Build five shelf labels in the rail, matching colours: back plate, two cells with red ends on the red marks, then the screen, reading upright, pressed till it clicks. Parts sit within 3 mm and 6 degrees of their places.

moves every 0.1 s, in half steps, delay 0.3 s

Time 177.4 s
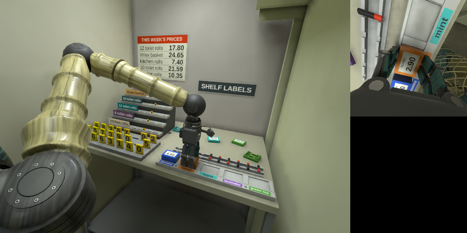C518 R518597395501600499460500408060e405501416

R497466510500490500500e490486487
R497470521500480500500e490488487
R497480533500470500500e492486487
R496488539500464500505e494488489
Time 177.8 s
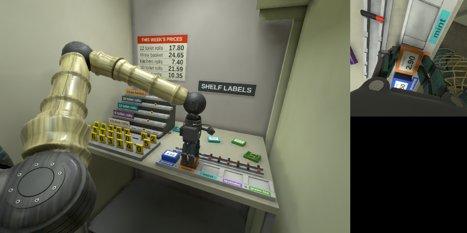C518 R518592395501600499461500408060e404499414

R496494543500462500500e497488490
R496498543500462500500e499488490
R496500543500462500500e499488492
R496498541500462500500e501490494
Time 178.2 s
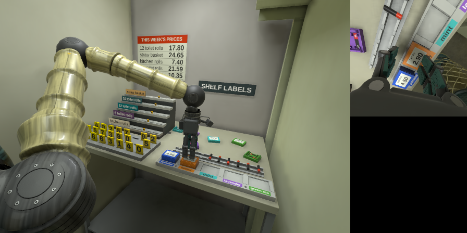C518 R517588404501600499487499401060e402496411

R496498541502462500500e501490494
R496500541502462500500e503490493
R496500543500462500500e505490493
R496500543500462500500e505490495
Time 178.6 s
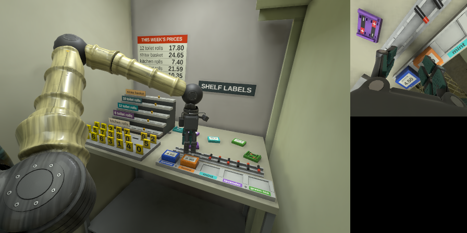C518 R517588413501600499516499401065e402494410

R496498543500462500500e505490495
R496498541500462502500e508490497
R496500541502462502500
R496500541502462500500
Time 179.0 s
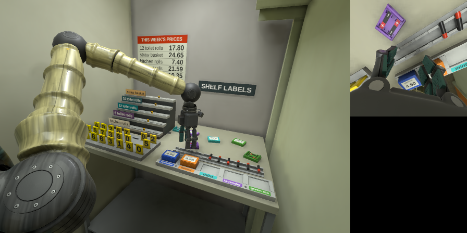C518 R516588422501600499543499410065e403492409

R496500541500464500500
R496498543500462500500e508494499
R496500543500462500500e508496499
R496500543502462500500e510494499
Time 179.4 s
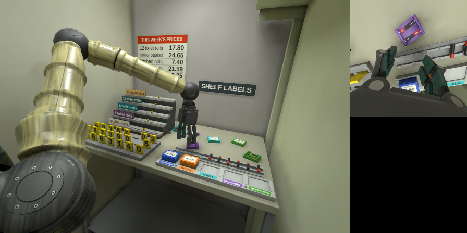C518 R515588431500600499567499426065e405489408

R496498541502462500500e512490498
R496498541500462500500e512490498
R496500541500462500500e514492500
R496500541500462500500e514494500
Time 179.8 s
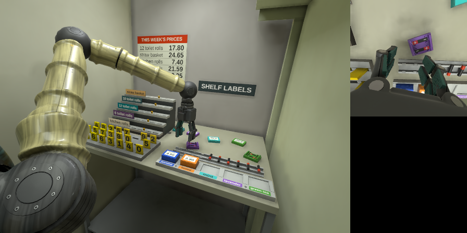C518 R515588440500600499583500445065e407488408

R496498543502462500500e516492500
R496498543502462500500e516492500
R496498541500462500500e518492501
R496500541500462500500e518494501
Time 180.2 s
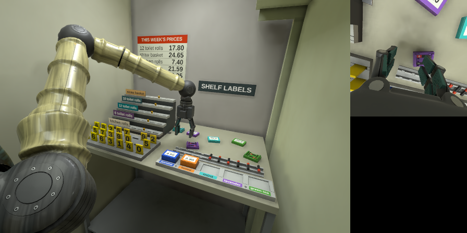C518 R514588450500600499597499474065e410487408

R498500541502464500500e520496501
R496500541502462500500e520496501
R496498543500462500500e521496503
R496498541500462500500e521496505
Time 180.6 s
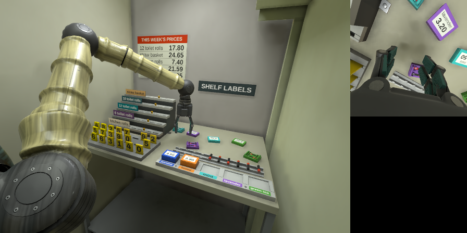C518 R513588459500600499600500502065e414486408

R496500541500462500500e521496505
R496500541502462500500e523498505
R496500543502462500500e523498505
R496498541500464500500e525500504
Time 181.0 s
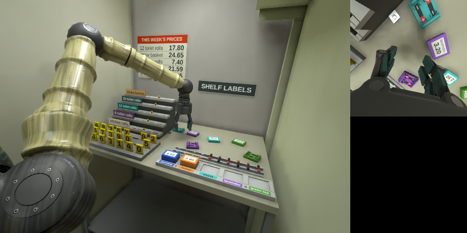C518 R513588467500600499596500527065e418485409

R496498541500462500500e525500504
R496498543500462502500e525500504
R496498543502462500500e525500506
R496500541502462500500e523502507
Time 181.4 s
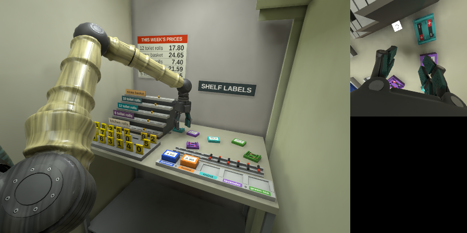C518 R512588476501600499585500553065e423485410

R496504539500464500500
R497510537500466500500
R498518531502472500500
R497524525502478500500
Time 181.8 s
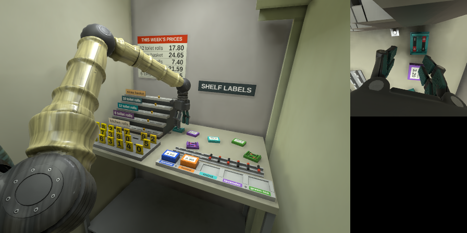C518 R511588486500600499566500575065e429486412

R496520517500484500500
R497514510500490500500
R499506504
R500502500
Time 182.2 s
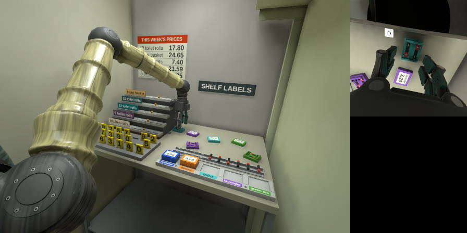C518 R511593492501600499549500587065e433488414

hold
hold
hold
hold
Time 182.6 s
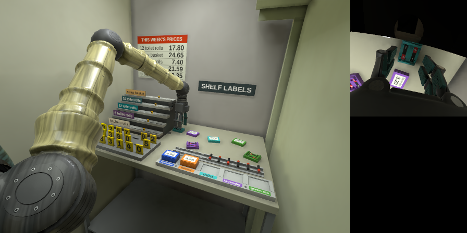C518 R511594493501600500547500588065e434488414

R499514496e497508507
R501528496e499514510
R502530498500498500500e503512508
R500522498e503508506
hold
